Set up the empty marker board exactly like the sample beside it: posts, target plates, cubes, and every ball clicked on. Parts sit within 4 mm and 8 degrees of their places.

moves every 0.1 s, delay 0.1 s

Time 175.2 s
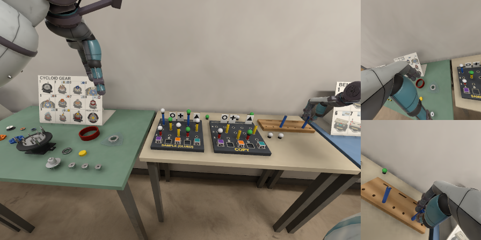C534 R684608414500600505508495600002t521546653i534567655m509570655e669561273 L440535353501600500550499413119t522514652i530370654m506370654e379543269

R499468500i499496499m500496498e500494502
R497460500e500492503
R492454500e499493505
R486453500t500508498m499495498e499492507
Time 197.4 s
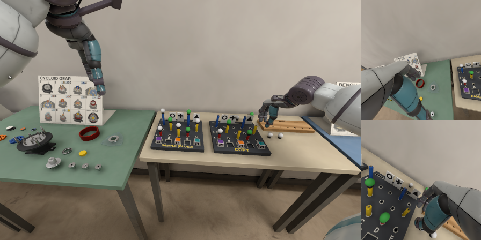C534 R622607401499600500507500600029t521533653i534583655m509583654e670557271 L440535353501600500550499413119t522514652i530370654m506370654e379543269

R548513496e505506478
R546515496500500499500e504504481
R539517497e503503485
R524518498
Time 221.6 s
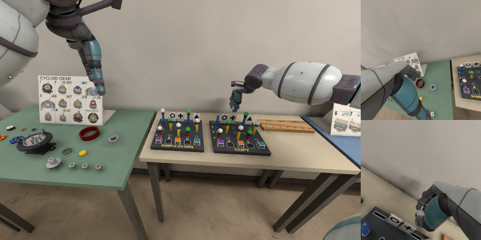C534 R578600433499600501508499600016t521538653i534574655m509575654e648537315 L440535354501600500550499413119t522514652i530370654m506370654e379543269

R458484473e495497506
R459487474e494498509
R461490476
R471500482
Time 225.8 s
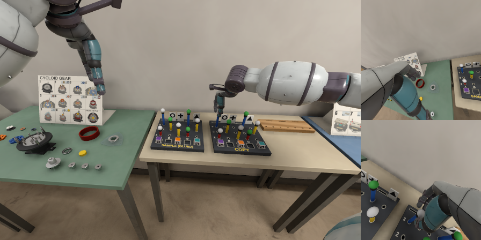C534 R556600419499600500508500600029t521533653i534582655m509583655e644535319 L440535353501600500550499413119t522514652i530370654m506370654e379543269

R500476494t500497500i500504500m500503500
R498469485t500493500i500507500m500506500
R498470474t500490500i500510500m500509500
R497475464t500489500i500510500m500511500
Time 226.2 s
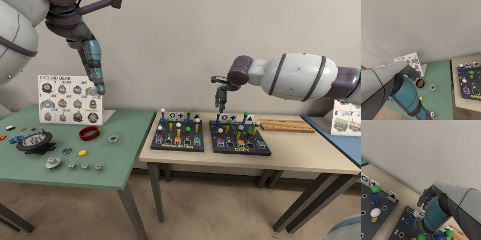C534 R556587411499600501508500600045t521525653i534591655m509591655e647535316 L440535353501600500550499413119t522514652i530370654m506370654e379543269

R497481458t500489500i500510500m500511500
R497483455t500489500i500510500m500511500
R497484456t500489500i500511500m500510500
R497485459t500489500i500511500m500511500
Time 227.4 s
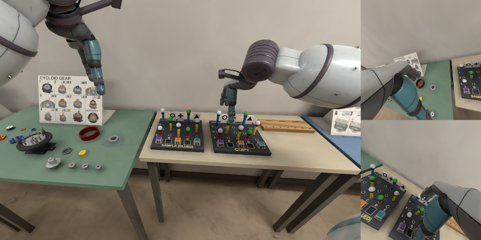C534 R553576383499600500508500600119t522487652i533630654m510630655e655540306 L440535353501600500550499413119t522514652i530370654m506370654e379543269

Ri500501500
R500499500t500499500
hold
hold
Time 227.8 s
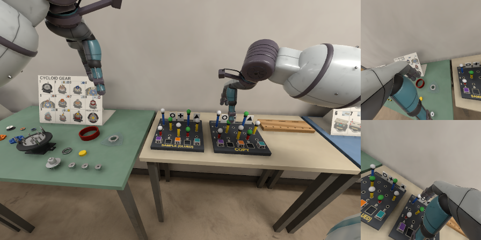C534 R553576383499600500508500600119t522486652i533630654m510630655e655540306 L440535353501600500550499413119t522514652i530370654m506370654e379543269

hold
hold
hold
hold
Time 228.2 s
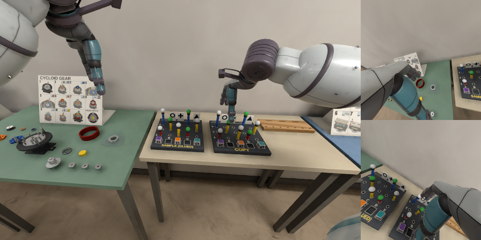C534 R553576383499600500508500600119t522486652i533630654m510630655e655540306 L440535353501600500550499413119t522514652i530370654m506370654e379543269

hold
hold
hold
hold
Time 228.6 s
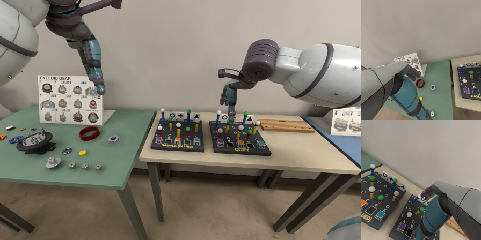C534 R553576383499600500508500600119t522486652i533630654m510630655e655540306 L440535353501600500550499413119t522514652i530370654m506370654e379543269

done
